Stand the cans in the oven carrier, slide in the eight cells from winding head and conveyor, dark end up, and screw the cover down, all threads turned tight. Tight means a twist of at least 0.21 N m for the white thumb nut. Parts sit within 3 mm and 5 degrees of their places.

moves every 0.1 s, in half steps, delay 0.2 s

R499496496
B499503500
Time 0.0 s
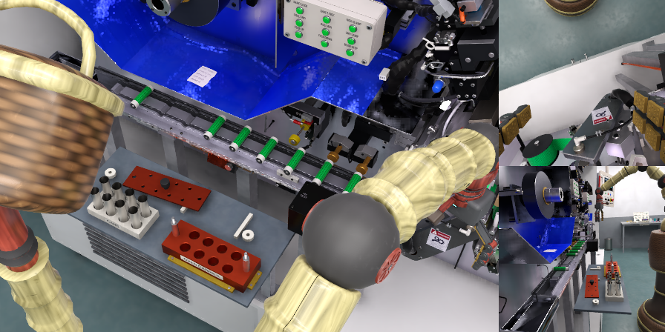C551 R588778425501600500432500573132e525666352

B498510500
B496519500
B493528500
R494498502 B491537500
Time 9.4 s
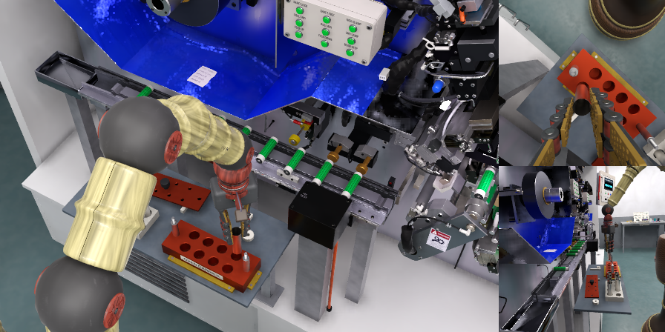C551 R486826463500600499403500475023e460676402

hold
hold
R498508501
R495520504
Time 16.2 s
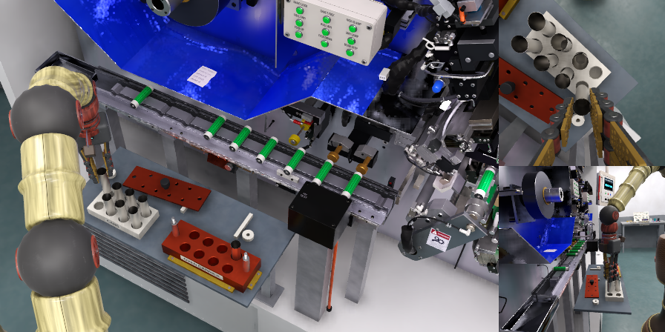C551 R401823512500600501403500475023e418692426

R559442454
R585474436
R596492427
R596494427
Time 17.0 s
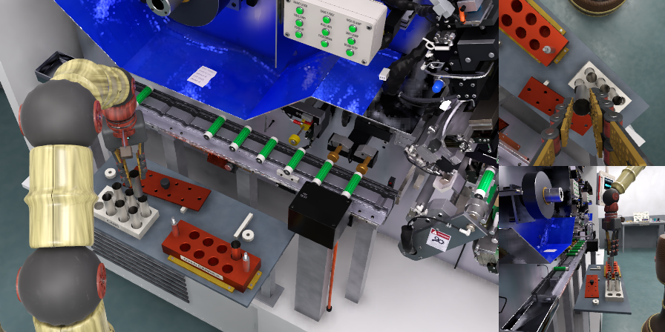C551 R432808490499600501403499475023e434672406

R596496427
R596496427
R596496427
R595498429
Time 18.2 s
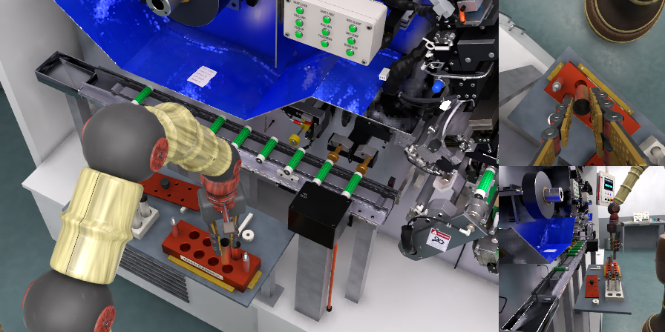C551 R480825455500600500403499474023e456673397

R500496496
hold
hold
hold
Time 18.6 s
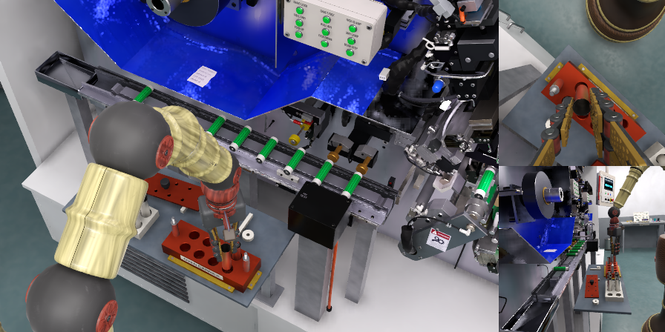C551 R480827455500600500403500474023e457673397

R499498498
R499498498
hold
hold
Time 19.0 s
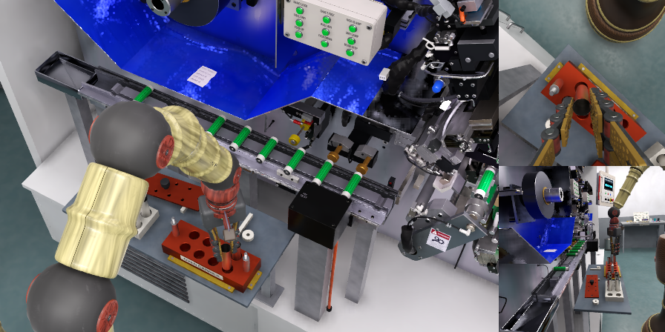C551 R480828455500600500403500474023e457674398

R501508497
R501520497
R501528497
R501528497
R500526496
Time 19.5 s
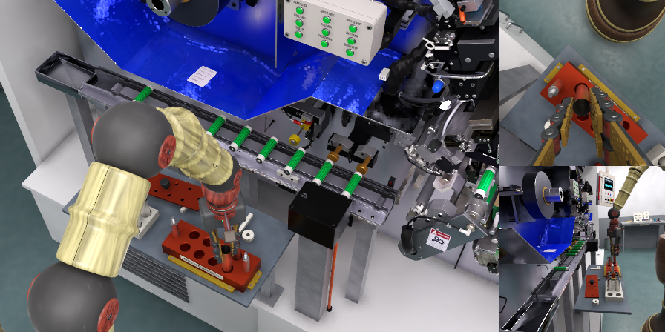C551 R480831455500600500403500474023e458676400

R499524496
R499512498
hold
hold
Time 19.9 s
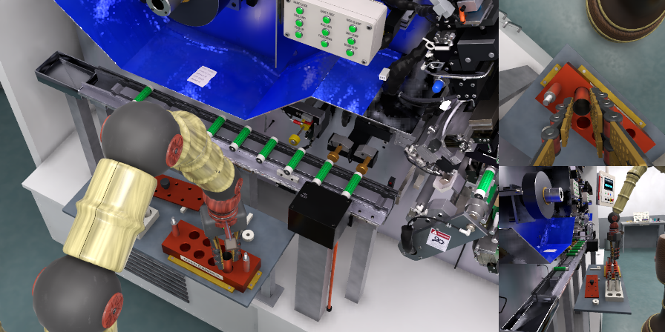C551 R480837455500600500403500474023e459679403

hold
hold
hold
hold
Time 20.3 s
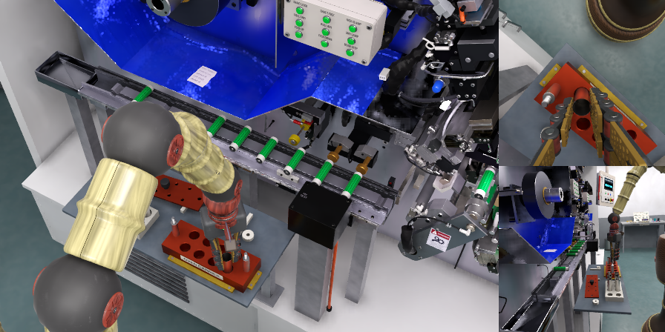C551 R480837455500600500403500474023e459679403

R500496496
hold
hold
hold
R499498498500500500513
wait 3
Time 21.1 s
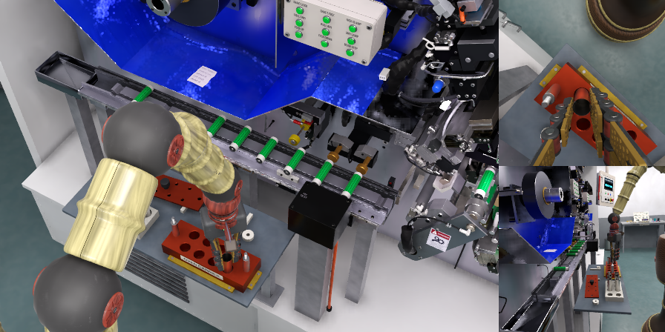C551 R480837455500600500403500474023e459679403

hold
hold
hold
hold
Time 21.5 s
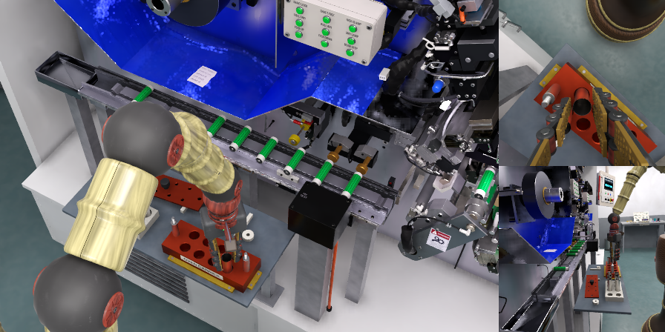C551 R480837455500600500403500474036e459679403

R501480497
R501452497
R485430506
R458426520
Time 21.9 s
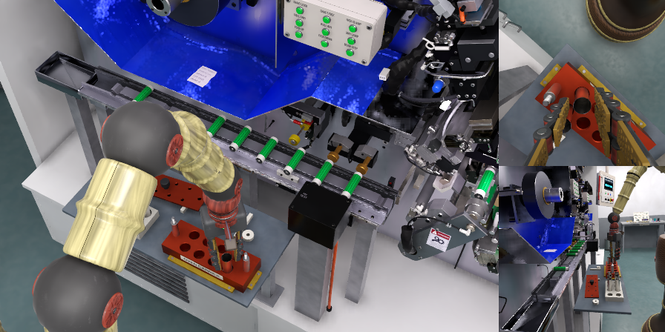C551 R481833455500600500403500474036e458677401

R429444538
R410474551
R400494558
R398500558
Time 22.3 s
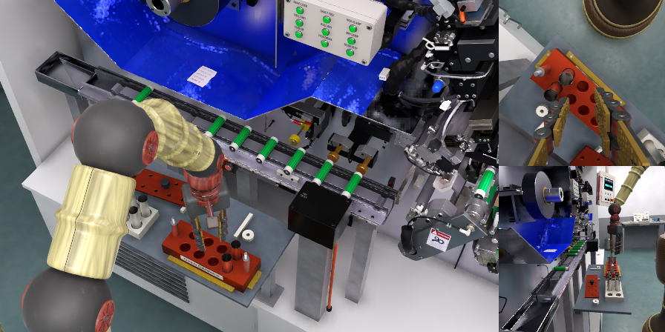C551 R467822463501600500403501474036e449672398

R397498556
R399496556
R397498556
R397498556
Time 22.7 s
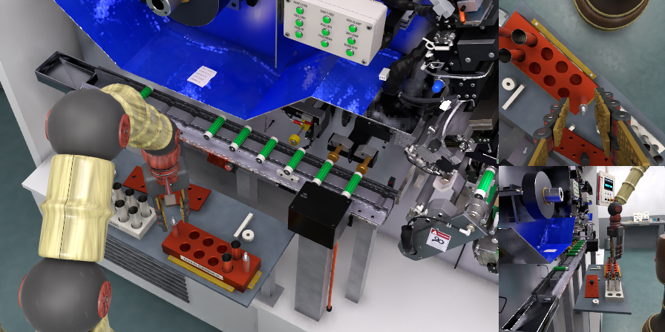C551 R445822476501600500403501474036e439675406

R398498558
R398498558
R397502556
R397504556
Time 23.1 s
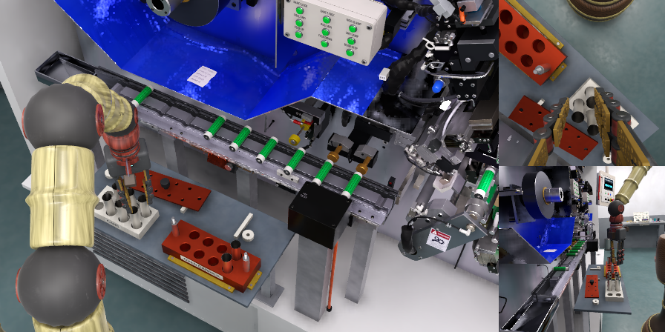C551 R423822489501600499403500474036e428680413

R418518544
R454534524
R481534507
R496516500
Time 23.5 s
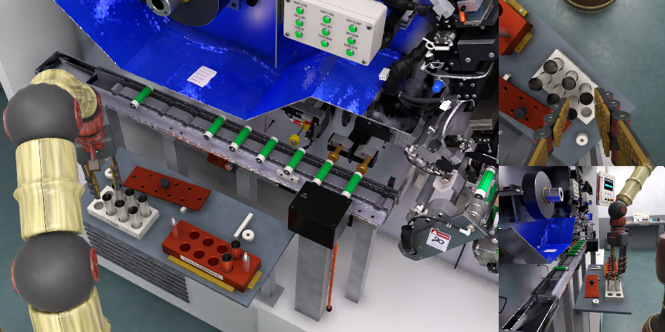C551 R405826499500600499403500474036e419688421

hold
R500496496502500499500
hold
R499498498
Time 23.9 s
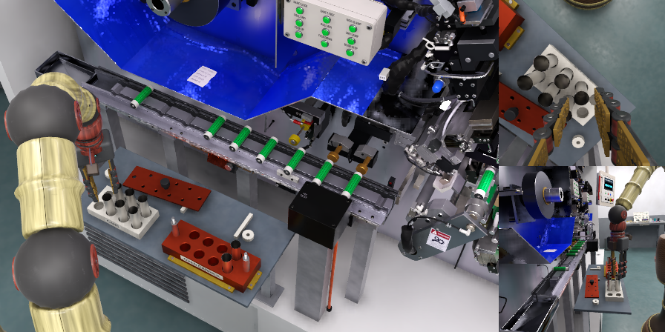C551 R405829499500600500403500474036e419689422

R502506499
R502522499
R501534497500500500484
R500534496
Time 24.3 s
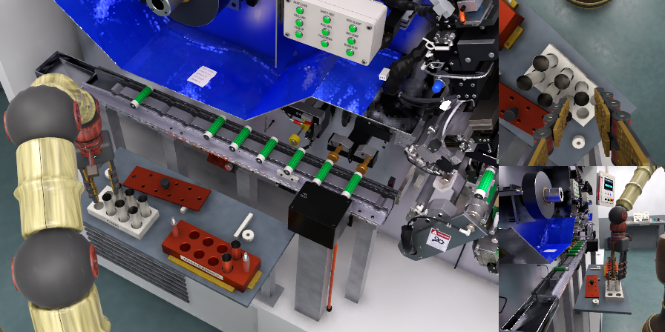C551 R405831499500600500403500474036e419690423

R500522496
R500508496
hold
hold
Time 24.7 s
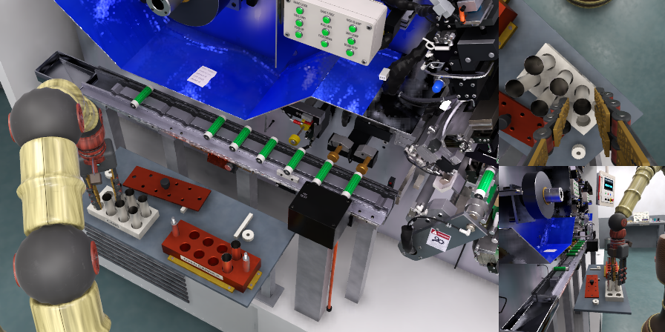C551 R405837499500600500403500474032e418694425

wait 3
R499496498500500500495
hold
hold
R500496496
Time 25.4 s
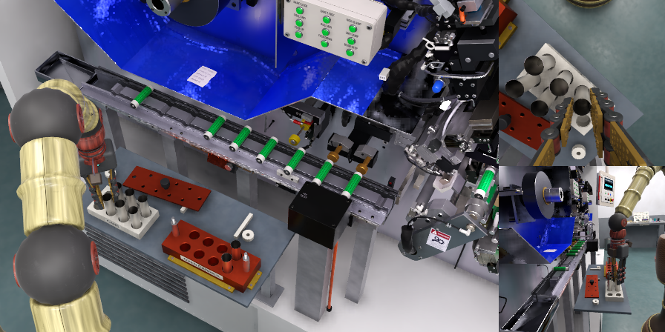C551 R405837499500600500403500474023e418694425

R500482496
R501454497
R499422498
R499400498
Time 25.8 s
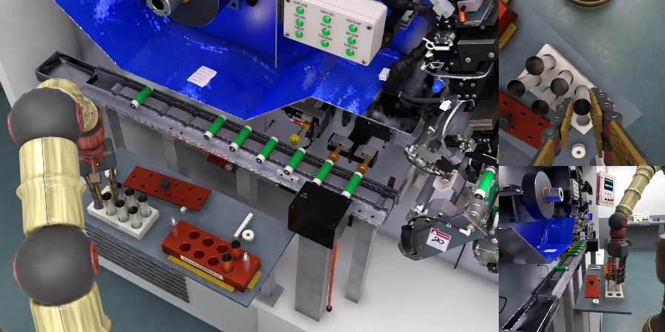C551 R405833499500600500403500474023e419691423

R512394493
R534402483
R564430471
R594464460
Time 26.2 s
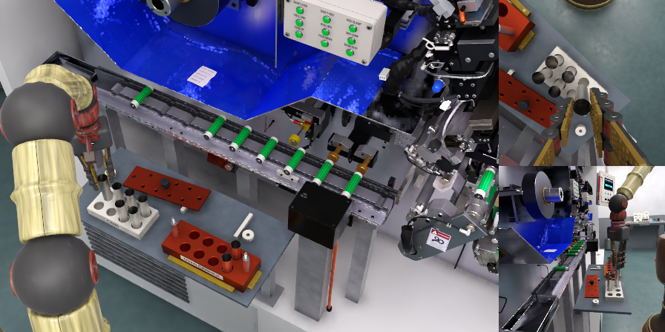C551 R408812497500600501403500474023e422679414

R610490451
R616498449
R616498449
R615496447
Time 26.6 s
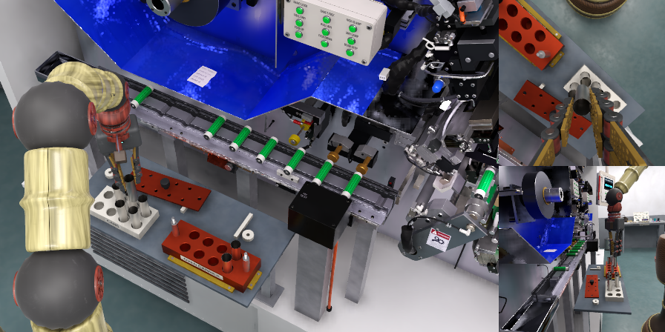C551 R431808488499600500403500474023e433673406

R615496448499500498500
R615496448
R616500449
R614504452
